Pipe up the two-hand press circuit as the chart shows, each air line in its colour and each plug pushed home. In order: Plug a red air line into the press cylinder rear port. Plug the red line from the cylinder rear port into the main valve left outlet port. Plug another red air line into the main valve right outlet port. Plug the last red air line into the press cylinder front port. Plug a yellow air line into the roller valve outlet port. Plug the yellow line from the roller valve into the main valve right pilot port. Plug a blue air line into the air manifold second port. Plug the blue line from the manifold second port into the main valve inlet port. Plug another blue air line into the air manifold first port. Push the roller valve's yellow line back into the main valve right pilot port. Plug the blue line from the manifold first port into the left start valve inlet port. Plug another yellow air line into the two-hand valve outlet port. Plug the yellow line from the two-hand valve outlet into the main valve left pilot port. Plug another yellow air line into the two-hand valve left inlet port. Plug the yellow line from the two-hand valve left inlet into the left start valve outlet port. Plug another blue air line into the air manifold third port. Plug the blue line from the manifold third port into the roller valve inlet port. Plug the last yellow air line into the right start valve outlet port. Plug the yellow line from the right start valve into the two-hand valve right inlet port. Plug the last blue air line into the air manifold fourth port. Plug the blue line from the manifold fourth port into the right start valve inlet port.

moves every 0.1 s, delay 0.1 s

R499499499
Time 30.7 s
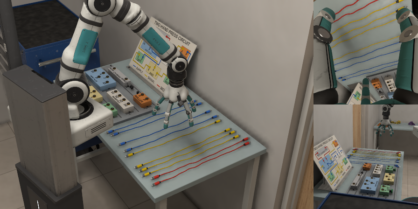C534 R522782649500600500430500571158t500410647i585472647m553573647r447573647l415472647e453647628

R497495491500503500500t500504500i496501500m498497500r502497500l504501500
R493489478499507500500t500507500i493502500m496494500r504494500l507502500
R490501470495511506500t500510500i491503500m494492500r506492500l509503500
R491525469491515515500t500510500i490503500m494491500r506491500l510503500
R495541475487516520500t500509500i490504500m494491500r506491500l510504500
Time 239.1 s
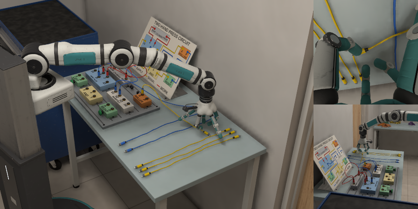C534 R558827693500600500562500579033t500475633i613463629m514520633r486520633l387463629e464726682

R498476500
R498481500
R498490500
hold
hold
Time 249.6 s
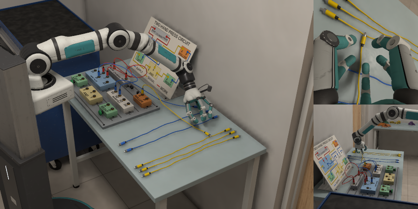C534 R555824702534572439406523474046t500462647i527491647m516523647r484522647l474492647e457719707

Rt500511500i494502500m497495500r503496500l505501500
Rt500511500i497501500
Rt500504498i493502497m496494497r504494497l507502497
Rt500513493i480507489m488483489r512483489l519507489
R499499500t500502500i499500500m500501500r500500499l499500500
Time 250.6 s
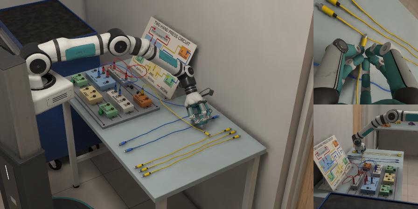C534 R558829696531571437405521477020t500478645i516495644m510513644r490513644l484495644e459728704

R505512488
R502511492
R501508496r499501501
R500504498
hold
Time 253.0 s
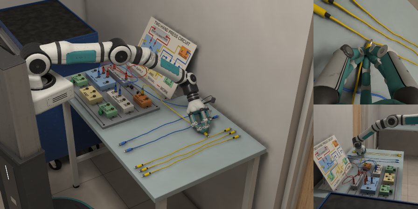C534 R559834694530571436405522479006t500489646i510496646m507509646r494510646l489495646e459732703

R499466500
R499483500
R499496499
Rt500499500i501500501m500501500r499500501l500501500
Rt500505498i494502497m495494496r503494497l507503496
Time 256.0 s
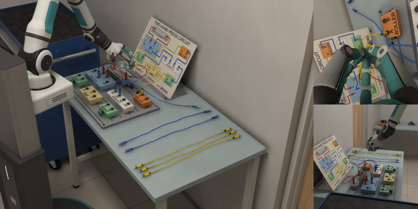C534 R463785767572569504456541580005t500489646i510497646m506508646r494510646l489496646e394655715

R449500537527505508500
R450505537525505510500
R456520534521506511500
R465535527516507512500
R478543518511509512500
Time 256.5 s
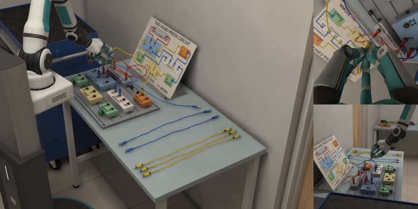C534 R436791787563572528464495593005t500489646i510497646m506508646r494509646l489496646e387658723

R490544508507509509500
R496538503503505506500
R498527501500502503500
R499513500499500501500
hold
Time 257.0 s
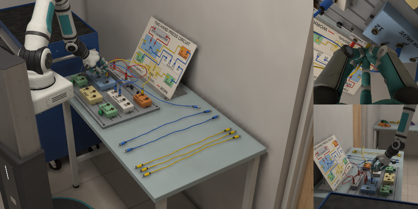C534 R432811791557577527476484596005t500489646i510497646m506508646r494509646l489496646e388669735

hold
hold
hold
hold
R501499498
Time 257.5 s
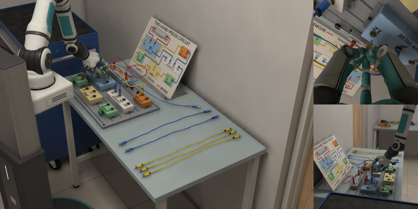C534 R432811792557578527475485596005t500489646i510497646m506508646r494509646l489496646e388669735

hold
hold
hold
hold
R499503496499500499500
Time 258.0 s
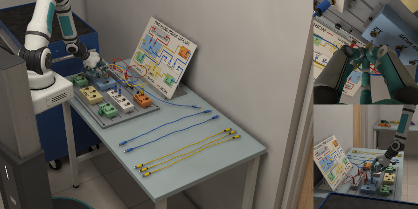C534 R432811791557578527475485596005t500489646i510497646m506508646r494510646l489496646e389669735

R498507494497499498500
R501508498
R504506503
R503505502
R500504498
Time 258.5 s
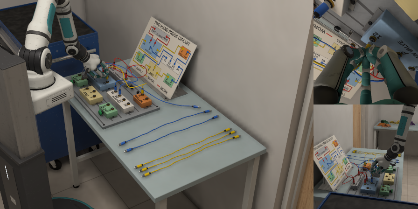C534 R432815791558577526474488596005t500489646i510497646m506508646r494510646l489496646e389672738

hold
R499501498
hold
hold
hold
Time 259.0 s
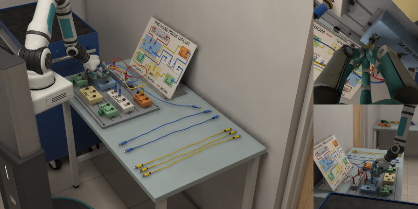C534 R432816791558577526474488596005t500489646i510497646m506508646r494509646l489496646e389672738

R500500498497500505500
R501500497495500510500
R501500498495500513500
R501500498495500513500
R501500499495500512500i494502496m496494496r504494496
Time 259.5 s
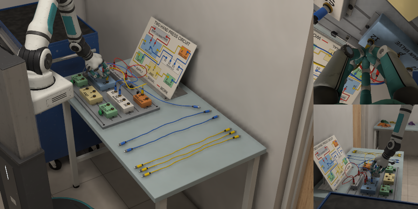C534 R432815791545587520476491597006t500489646i510497646m506508646r494510646l489496646e393669735

R501500498495500512500t500506497i493503495m495493495r505493495l509504495
R500503499496500508500t500507496i491503495m494492494r505492494l510504494
R500506498498500504500t500508496i490503495m493491494r506491494l511505494
R499508498i489503494m493490493r507490494l512505493
R499509497t500509495i488504493m492489492r507488493l513505492
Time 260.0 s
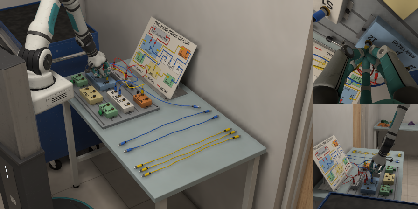C534 R432816791535592515477493597005t500490646i509497645m506508646r494510645l489496646e395669734

R499510497t500510494i487504492m492488491r508487492l515505491
R500509497i486504491m491487490r509487491l516506490
Rt500511493i486505490r509486490
R500508497i486505491r508487491
R500504497t500510494
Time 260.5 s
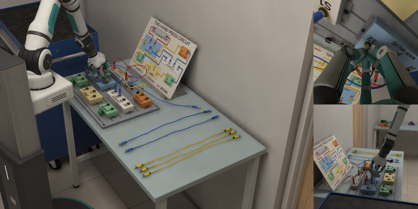C534 R432817791535592516477492597004t500491646i509497645m505508645r494509645l490495646e396670734

R500500497t500510494m491487490
R500498498
R500496498
R500496498
Ri487504491l515506490
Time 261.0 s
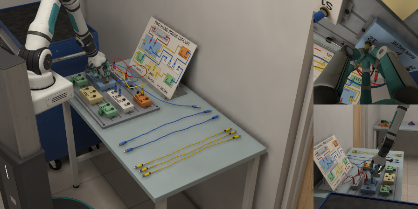C534 R432816791534593515477493597004t500491646i509497645m505508646r494509646l490496646e396669734

Rm491488491
hold
Ri487504492l514506491
Rt500506496i492503494m494492493r505491493l510504493
R499500499t500496499i502499499m501501498r499500498l499501498
Rt500489501i511496501m507509501r494507501l490498500
Rt500488501i512496502m507510501r493509501l489497501
R500499498r492509502l489498502
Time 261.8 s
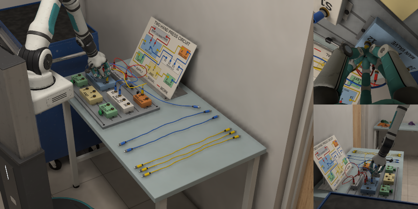C534 R432816791534593515477493597014t500484646i514495645m509512645r492512645l486495645e396669734

Rl492498501
R499500498r498502500l497499500
R498499497l501500500
R497499496r501499500l501500500
R496499497
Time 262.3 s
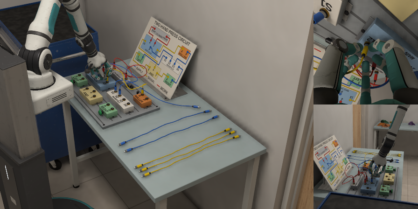C534 R431816790534593515477493597029t500478646i521493647m513518646r486519646l478493647e395669734

hold
hold
hold
R501481498503500499500
R502461497506502499500
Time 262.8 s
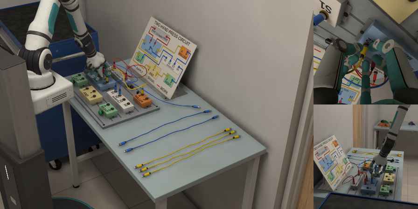C534 R431813790535592516477492597029t500478646i521493647m513518646r487518647l478493647e394667732

R503449495510509503500
R506448495514517508500
R516454493517524511500
R525463490517528512500
R532476487516529512500
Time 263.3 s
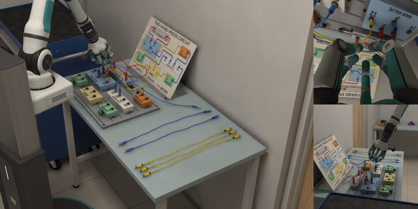C534 R437788788530591529514465593029t500478646i521493647m513518646r487518647l478493647e393652711

R537487485515530511500
R539494484514531510500
R539498484514532510500
R539499484514531509500
R539499484515531509500
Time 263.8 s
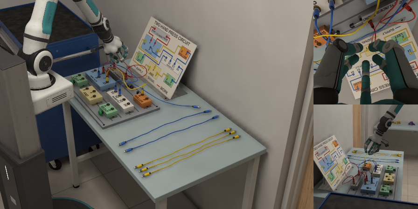C534 R458785780532588536569452555029t500478646i521493647m513518646r487518647l478493647e400651705

R539498484516531509500
R539498484516531508500
R538498484516530508500
R538498484517530509500
R539498484518529509500
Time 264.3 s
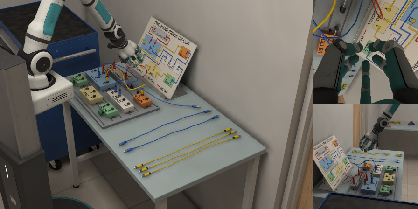C534 R479785772541582541591459491029t500478646i521493647m513518646r487518647l478493647e408653703

R540499484519529509500
R540499483519529508500
R540498483519529507500
R541498483519530505500
R542500483519530504500
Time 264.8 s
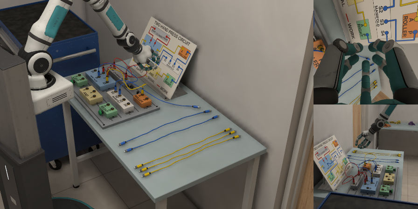C534 R502785764553573543573486433029t500478646i521493647m513518646r487518647l478493647e418658702

R541500484517529501500
R539501485514528499500
R536506486511528499500
R534512487509527499500
R530522489507527500500
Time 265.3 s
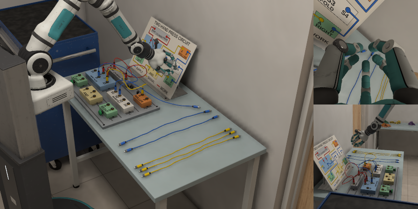C534 R524788756572564527528509404029t500478646i521493647m513518646r487518647l478493647e428666706

R525531491506527501500
R519538494505526503500
R514542496505526504500
R512544497505526504500
R511545497505525505500
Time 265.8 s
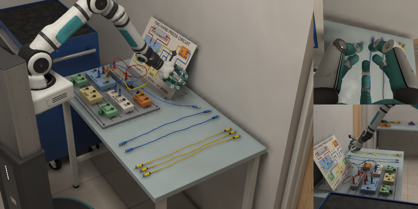C534 R536809751574567496477520405029t500478646i521493647m513518646r487518647l478493647e439686717

R509540497504519504500
R507532497502511503500
R504520498
hold
R500500499
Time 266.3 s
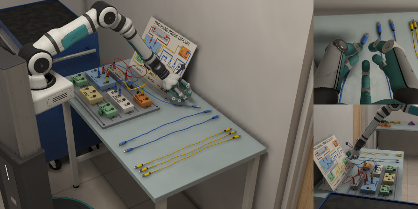C534 R539824750569571484458521412029t500478646i521493647m513518646r487518647l478493647e444700721

hold
hold
R504503498500496500500
R511509496501489500500
R516513495501485500500
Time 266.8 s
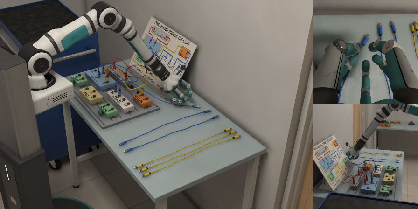C534 R542826750570571490465522409029t500478646i521493647m513518646r487518647l478493647e445702720

R516514495501484500500
R513514496500487500500
R510513498
R506510500
R503507500
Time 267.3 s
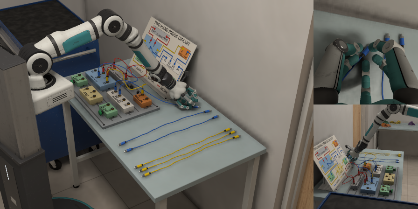C534 R549834749570571502481522404029t500478646i521493647m513518646r487518647l478493647e450708716

R501504499
hold
Rr497501501
Rl497501501
Ri499500500l496501502
R499502499t500504500i496502499m498497500r500498501l500502501
R499503499t500507500i492503500m496495500r502495501l504503501
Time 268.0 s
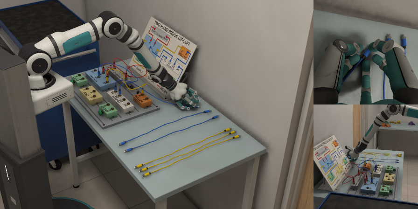C534 R549834749570571502481522404026t500478646i521493647m513518646r489517646l481492646e451709716

R498503499t500510500i490503500m494492500r504493501l507504501
R498503499t500505500i496501500m498496500r500498501l502502501
R497502499t500510494i486504491m492488492r506489493l511505493
R497502499t500506497i492503495m495493495r503493496l506504496
R497502499m495494497
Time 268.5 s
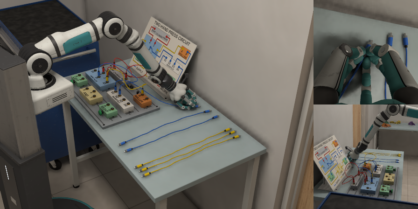C534 R548836749571571502481522404006t500489644i510497644m507509644r495510644l490495644e451710716

R497502499l504503499
hold
hold
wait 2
R498498498
R498492498
